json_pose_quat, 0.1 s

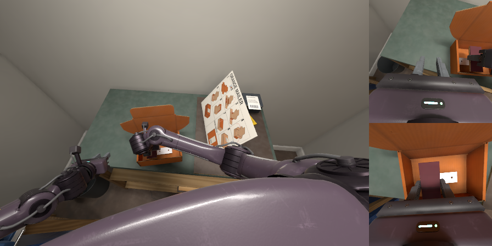R 466 61 97, 35 -8 -93, -15 -99 3, 49. L 442 263 177, 70 -11 -71, -15 -99 0, 30. Base. Head -16 56. Camera 124 -15 782, 53 -16 -83, -27 -96 0
{"right": {"position": [0.466, 0.061, 0.097], "rotation": [0.027, 0.981, -0.074, 0.180], "gripper": 0.049}, "left": {"position": [0.442, 0.263, 0.177], "rotation": [0.030, 0.922, -0.068, 0.381], "gripper": 0.030}, "base": [0.000, 0.000, 0.000], "head": [-0.278, 0.978]}

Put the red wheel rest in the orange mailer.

{"right": {"position": [0.473, 0.063, 0.047], "rotation": [0.010, 0.987, -0.072, 0.143], "gripper": 0.038}, "left": {"position": [0.442, 0.262, 0.177], "rotation": [0.029, 0.921, -0.068, 0.381]}}
